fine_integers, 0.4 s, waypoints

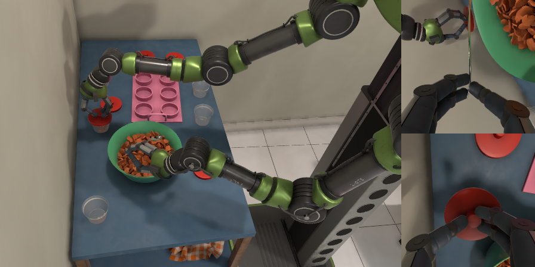R 784 -338 879, 0 0 -100, -98 -18 0, 10, tips 0 -8 143, 12 18 146, -12 19 145. L 671 -83 957, 74 -63 -22, 10 43 -90, 0, tips 0 8 144, 12 -5 146, -12 -5 146. Base. Camera 674 610 1839, -20 -64 -75, -98 18 11
78449,-33843,87908,-24126,20107,23,958,0,-812,14311,1151,1809,14558,-1152,1901,14539,67141,-8297,95674,-4635,19538,-12910,0,0,847,14400,1152,-505,14565,-1151,-548,14562,0,0,0

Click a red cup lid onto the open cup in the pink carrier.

70698,-36078,93360,-24690,19373,-67,0,0,1706,12764,1151,-472,13635,-1151,-431,13595,66988,-8229,95766,-4643,19542,-12919,0,0,-1483,13165,1152,1757,13194,-1151,1903,13093,-35,8,-3
